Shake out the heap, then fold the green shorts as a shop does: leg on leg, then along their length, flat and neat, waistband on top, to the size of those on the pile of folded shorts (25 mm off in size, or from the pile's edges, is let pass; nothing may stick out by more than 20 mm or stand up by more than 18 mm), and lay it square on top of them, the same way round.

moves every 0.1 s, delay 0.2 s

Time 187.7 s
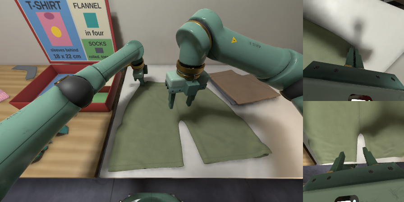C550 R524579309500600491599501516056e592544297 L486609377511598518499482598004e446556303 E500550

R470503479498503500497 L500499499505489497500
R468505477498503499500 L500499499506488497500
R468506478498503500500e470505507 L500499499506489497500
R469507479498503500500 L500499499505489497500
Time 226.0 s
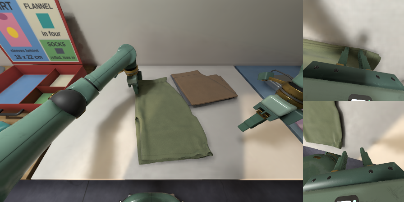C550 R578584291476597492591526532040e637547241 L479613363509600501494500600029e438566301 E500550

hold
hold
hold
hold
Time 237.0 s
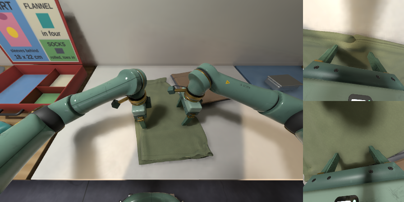C550 R536612320488599499494500600092e605565285 L491612317512599500494501600092e419576293 E500550

R500503499 L500502499
R500503500 L501502499
R499503500 L501503500500500500500
R499503499
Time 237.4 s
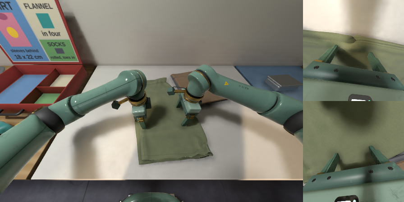C550 R536613320488599499494500600092e605566285 L492613318512599501494500600092e420577293 E500550

hold
R500503500
L500502499
hold
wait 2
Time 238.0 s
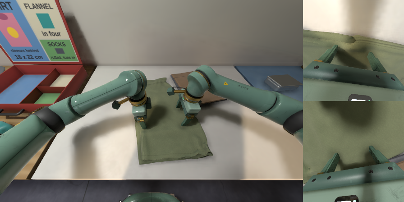C550 R536613320488599499494500600092e605566285 L492613318512599501494500600092e420577293 E500550

hold
R500503499500500500490 L500503500500500500490
R500503499500500500490 L500503500500500500490
R500503500500500500490
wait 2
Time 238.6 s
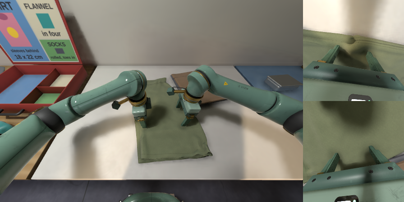C550 R536613320488599499494500600092e605566285 L492613318512599501494500600083e419577293 E500550

R500503499500500500503
R500503499500500500493 L500503500499500500492
hold
L500502499
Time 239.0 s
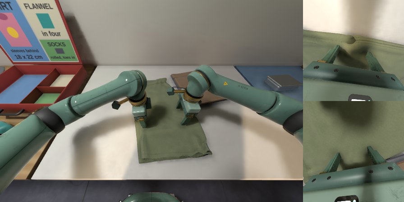C550 R536613320488599499494500600085e605566285 L492613318512599501494500600076e420577293 E500550

hold
R500503500500500500491 L500503500500500500492
hold
hold
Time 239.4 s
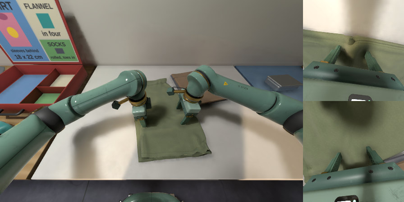C550 R536613320488599499494500600068e605566285 L492613318512599501494500600068e420577293 E500550

hold
R500503500500500501492 L500503500499500500492
hold
R500504499500500500500 L500503499500500500500
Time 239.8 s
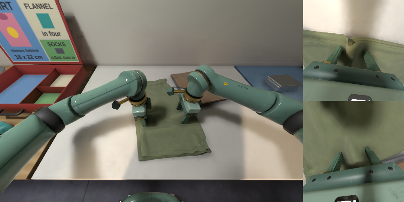C550 R536613320488599499494500600060e605566285 L492613318513599501494500600060e420577293 E500550

hold
R500503499500500500492 L500503500500500500492
hold
R501503500
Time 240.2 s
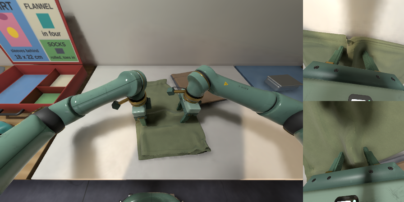C550 R535613320488599499494500600052e605566285 L492613318513599501494500600053e419577293 E500550

hold
R500503500500500500492 L500503500499500500490
L500503500499500500490
R500504500 L500503500500500500503
hold
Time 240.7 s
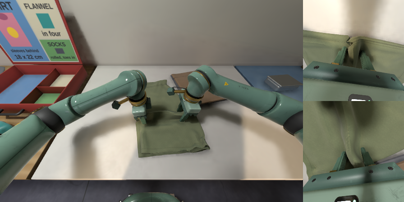C550 R536613320487599500494500600045e605566285 L492613318513599500494500600043e419577293 E500550

R500503500500500500491 L500503500500500500490
L500503500499500500490
L500502500499500500490
L500503500
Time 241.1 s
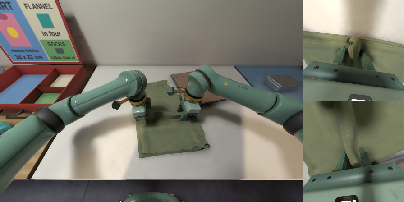C550 R536613320488599500494500600036e605566285 L492613318513599501494500600046e419577293 E500550

hold
hold
R500503500500500500493 L500503500500500500492
hold
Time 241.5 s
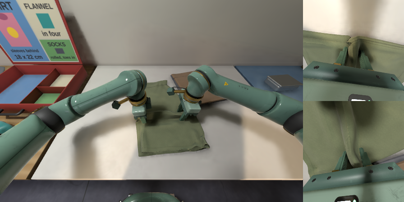C550 R535613320488599500494500600036e605566285 L492613318513599501494500600037e419577293 E500550

hold
hold
R501504499499500500490 L500503499500500500492
R501504499499500500490
R500503500500500500492 L500503500500500500490
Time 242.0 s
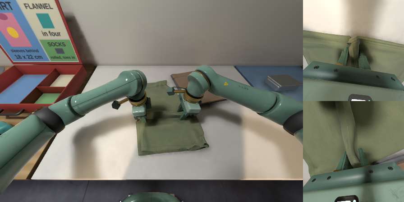C550 R535613320488599500494500600022e605566285 L492613318513599501494500600023e419577293 E500550

L500503500499500500490
R500504499500500500492 L500503500499500500492
hold
R501503499499500500495 L500503500500500500495
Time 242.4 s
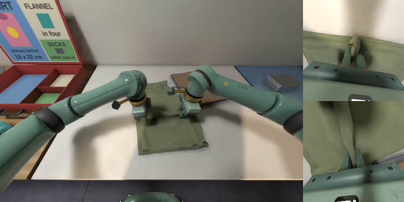C550 R535613321487599500494500600010e605566285 L492613318513599500494500600009e419577293 E500550

R501503499499500500495 L500503500500500500495
R500504500500500500495
R500504500500500500495
hold
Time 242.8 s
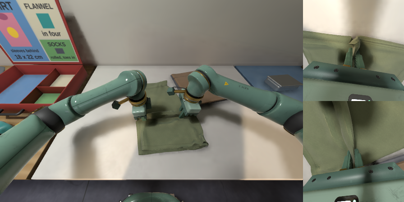C550 R536613320487599500494500600009e605566285 L492613317513599500494500600008e420577293 E500550

R501503500
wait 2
R500499500 L500498501501499501500
R500493500501500499500 L500493500
R500486499502500500500 L500486500502500500500
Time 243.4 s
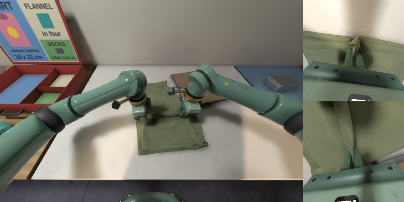C550 R536613320487599500493500600009e605566285 L492613317512599501494500600008e420576294 E500550

R500480499503501500500 L500480500503500500500
R500478499503500500500 L500478499503500500500
R501478499503500500500 L499478499503500500500
R501478500503500500500 L499478500503500500500
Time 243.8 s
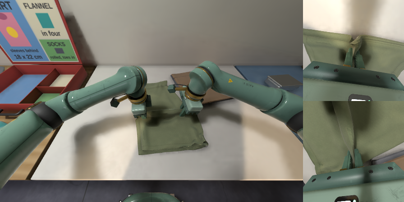C550 R535606320488599503494496600009e606562286 L492606318512599504494496600008e419570296 E500550

R500478500502500500500 L500478500503500501500
R500478499502500500500 L500478499503500501500e501485505
R500478499503500500500 L500478499503500500500
R500478499503500500500 L500478499503500500500
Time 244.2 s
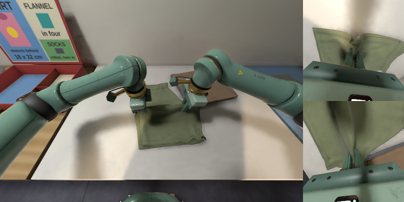C550 R536597320487599507494492600009e607556287 L492596317511599509494492599008e418563298 E500550

R500479500503500500500 L500479500503500501500
R500483500 L500483500
R500488499502500500500 L500488499502500500500
R500493499 L499493500
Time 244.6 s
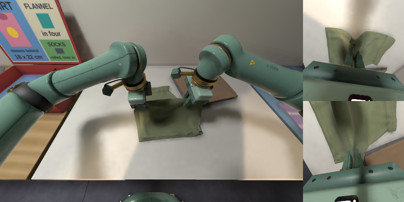C550 R536588320487599511494488599009e607552287 L492587318511599513494487599008e418555301 E500550

hold
hold
R500500500 L500500499
hold
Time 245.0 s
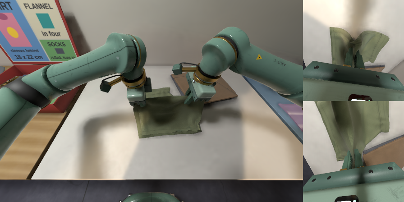C550 R536585320487598513494487599009e607551287 L492585318511598515494486599008e418554301 E500550

hold
hold
R500494500501500500500 L500494500501500500500
R500487500502500500500 L500488500502499500500
R500481500504499500500e501493501 L500481500504499500500
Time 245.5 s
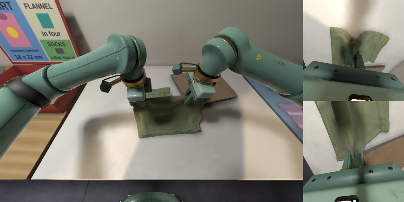C550 R536585320487598513494486599009e607550288 L492584318511598515494485599008e418553301 E500550

R500477501505499500500e499491502 L500477501505499501500
R500475502505499500500 L500475501505499501500
R500475502505499501500 L500475501505499500500e501481502
R500476502506499501500 L499476500506499500500e501483501
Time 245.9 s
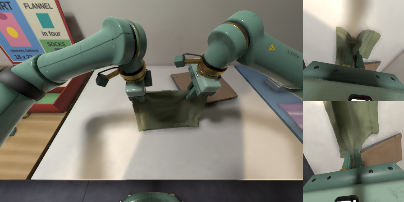C550 R536575321487597519493480598009e607546288 L492575318510597522492479597008e418545302 E500550

R500477503506499500500 L499477501506499501500
R500478503505499500500 L500478501505499501500
R500478504505498501500 L500479501505498501500
R500479506506497501500 L500479503506497501500
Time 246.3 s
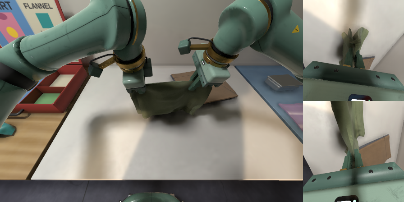C550 R536565322486595527492472596009e607540288 L492565319509595530491471595008e419537302 E500550

R500479507506497501500 L501479504506496501500
R500480510506496501500 L501479505506496501500
R500480513506496501500 L501480507506496501500e505485499
R500480515507496501500 L501481509507496501500
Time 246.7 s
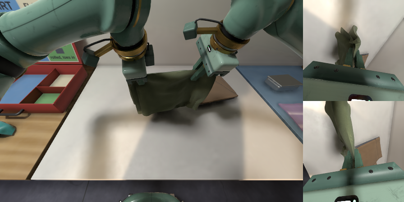C550 R536556326483593534487464592008e608536288 L492556321506592538487463592008e420527302 E500550

R501481517507496501500 L502481511507496501500
R501481518506496501500 L503481511506496501500
R501482519506496501500 L503483511506496501500
R501486516506496501500 L502486510506496500500
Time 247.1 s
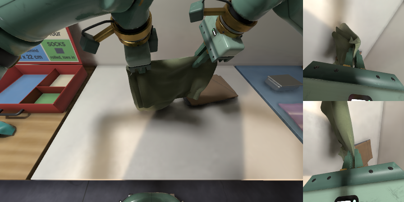C550 R536548333479589541482456588008e607533288 L493548325502589546482455587008e423521301 E500550

R501490512 L501489507504497500500
R501494506502499500500 L501494503
L500498500501500500500
R500499499501500500500
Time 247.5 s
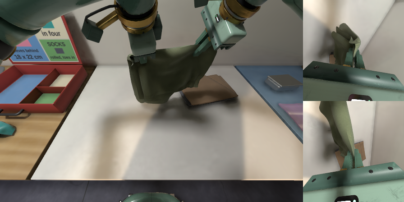C550 R536544339477587544479451585008e607531288 L494544329499586551478450584008e425518300 E500550

hold
hold
hold
hold
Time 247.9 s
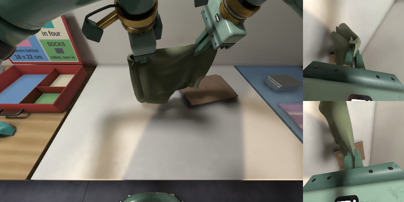C550 R536544339477586545479450584008e607531288 L494544329499586551479450584008e425518300 E500550

hold
hold
B500498500
B500492501
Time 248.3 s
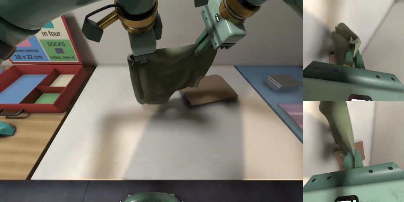C550 R536544339477586545479451584008e607531288 L494544329499586551479450584008e425518300 E500550

B500483502
B500473502
B499464503
B499457504
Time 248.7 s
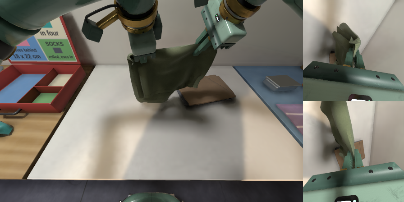C550 R537544339477586545479451584008e607531288 L494544329500586551479450584008e426518301 E500550

R501499499 B500451505
B500445505
B500443505
B500442505
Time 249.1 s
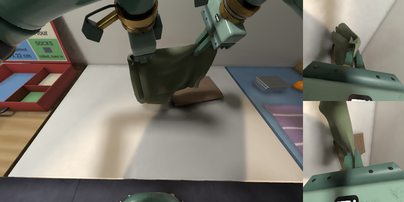C550 R536544339477586545479451584008e607531288 L494544329500586551479450584008e426518300 E500550

B499442505
B499444505
B500448505
B500454504
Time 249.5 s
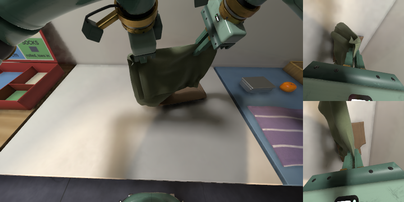C550 R536544339477586545479450584008e606532288 L494544329499586551479450584008e425518301 E500550

L499499500 B499462503
B499470503
B500478502
B500488501
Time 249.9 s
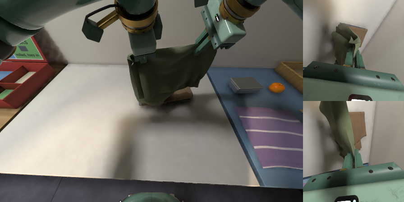C550 R536544339477586545479450584008e606532288 L494544329499586551479450584008e425518301 E500550

hold
hold
hold
hold
